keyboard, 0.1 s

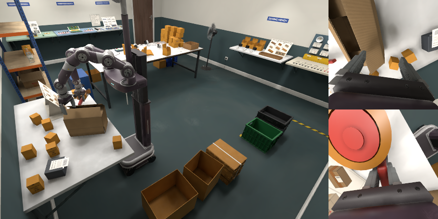R -854 992 1508, 0 100 0, 99 0 12, 26. L -726 792 1067, 2 100 1, -21 1 -98, 94. Base. Camera 1854, 2 59 81, 100 -3 0

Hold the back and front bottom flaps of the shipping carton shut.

R> r13 s5 e7 x25
